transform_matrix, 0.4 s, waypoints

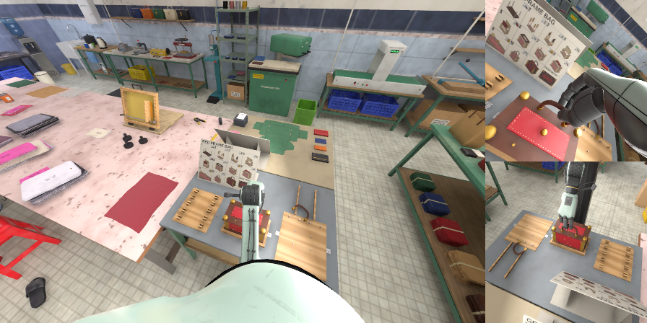R 520 164 219, -1 2 -100, 99 12 -1, 7, tips 20 40 149, 31 68 150, 8 66 150, -14 52 68. Base. Head 23 46. Camera 104 31 940, 64 27 -72, 39 -92 0
matrix: -0.120 0.993 -0.013 0.520 0.993 0.120 0.021 0.164 0.023 -0.010 -1.000 0.219; gripper: 0.007; thumb: 0.020 0.040 0.149; index: 0.031 0.068 0.150; middle: 0.008 0.066 0.150; ring: -0.014 0.052 0.068
base: 0.000 0.000 0.000
head: 0.401 0.798

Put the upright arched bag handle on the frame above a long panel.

matrix: -0.120 0.993 -0.013 0.519 0.993 0.120 0.021 0.164 0.023 -0.010 -1.000 0.225; gripper: 0.009; thumb: 0.020 0.039 0.149; index: 0.031 0.069 0.150; middle: 0.008 0.067 0.150; ring: -0.014 0.051 0.068
